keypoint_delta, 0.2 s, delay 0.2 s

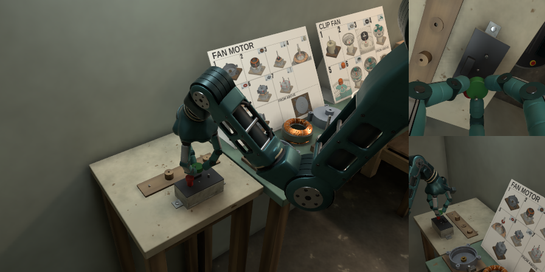R -21 504 599, 2 100 0, 53 -1 -85, 22, tips 0 -19 152, 17 10 152, -16 10 152. Base. Camera 606, 0 57 82, 100 1 0

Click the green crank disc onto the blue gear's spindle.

R526517518511501489495501514t500512495i483490491m515491492 B500500500
